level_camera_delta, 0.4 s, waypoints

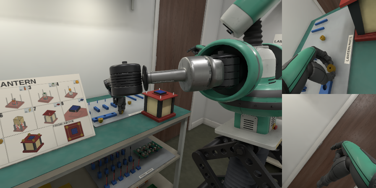R 400 87 1273, -40 76 51, -47 -65 60, 72, tips 16 -12 123, 15 106 123, 6 44 74, -10 40 66, -21 39 59. L -104 387 878, 1 100 1, -18 1 -98, 18, tips 16 -29 124, 24 -63 125, 6 -61 126, -10 -40 59, -21 -39 53. Base. Camera 416, 1 30 95, 100 -4 0

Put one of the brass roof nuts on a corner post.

R500500500499500500499t500501500m500500500l500500500 L502496501500500500485t500484495i499507498m500509496r500499498l500499498 B500500500
